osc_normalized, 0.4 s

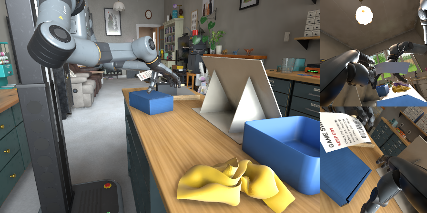R 434 -168 918, 3 3 -100, 88 48 4, 96, tips 17 -32 110, 31 125 110, 6 125 112, -20 124 110. L 441 0 959, -15 -93 -34, -28 37 -89, 21, tips 25 -66 109, 29 -102 125, 6 -104 125, -13 -40 66. Base. Camera 194 -1040 1096, 25 93 -27, 97 -26 -1

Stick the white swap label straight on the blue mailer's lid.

[-0.086, 0.022, 0.052, 0.040, -0.077, 0.181, -1.00, 0.003, 0.033, 0.017, -0.003, -0.035, 0.025, 0.000, -0.037, 0.031, 0.004, -0.041, 0.034, -0.038, 0.012, -0.087, 0.041, 0.002, 0.134, 0.57, 0.000, 0.000, 0.000, 0.000, 0.000, 0.000, 0.000, 0.000, 0.000, 0.000, 0.000, 0.000, 0.000, 0.000, 0.000]
